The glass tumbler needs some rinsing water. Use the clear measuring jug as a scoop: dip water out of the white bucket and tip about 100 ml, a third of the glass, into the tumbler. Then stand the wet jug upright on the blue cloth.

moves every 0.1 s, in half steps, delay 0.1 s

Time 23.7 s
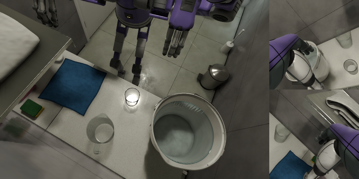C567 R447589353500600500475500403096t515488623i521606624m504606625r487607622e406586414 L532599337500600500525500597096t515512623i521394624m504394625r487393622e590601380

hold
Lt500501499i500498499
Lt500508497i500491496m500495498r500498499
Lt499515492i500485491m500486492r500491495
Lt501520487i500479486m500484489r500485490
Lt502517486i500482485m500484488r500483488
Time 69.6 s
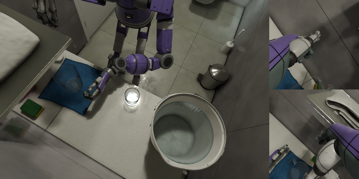C567 R447589353500600500475500403096t515488623i521606624m504606625r487607622e406587414 L446667324402498479479499598000t564404580i523420605m505416611r487422606e554694379

L523422502e516462465
L516446501
L510464500
L504482499
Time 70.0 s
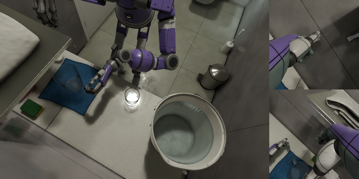C567 R447589353500600500475500403096t515488623i521606624m504606625r487607622e406587414 L450653325402498480480499598000t564404580i523420605m505416611r487422606e556688373

hold
hold
hold
hold
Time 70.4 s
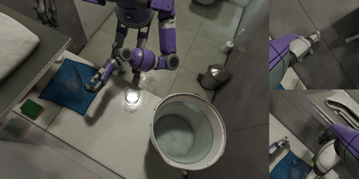C567 R447589353500600500475500403096t515488623i521606624m504606625r487607622e406587414 L450652325402498479479499598000t564404580i523420605m505416611r487422606e557688373

hold
hold
hold
hold
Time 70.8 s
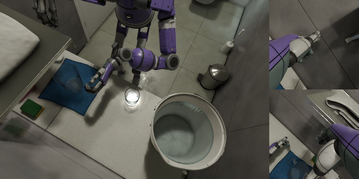C567 R447589353500600500475500403096t515488623i521606624m504606625r487607622e406587414 L450652325402498480480499598000t564404580i523420605m505416611r487422606e556688373

hold
hold
hold
hold
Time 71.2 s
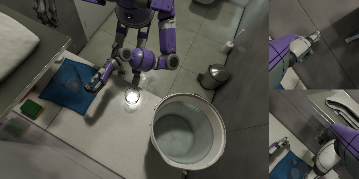C567 R447589353500600500475500403096t515488623i521606624m504606625r487607622e406587414 L450652325402498480480499598000t564404580i523420605m505416611r487422606e556688373

hold
hold
hold
hold
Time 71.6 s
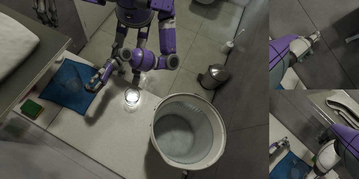C567 R447589353500600500475500403096t515488623i521606624m504606625r487607622e406587414 L450652325402498480480499598000t564404580i523420605m505416611r487422606e556688373

done
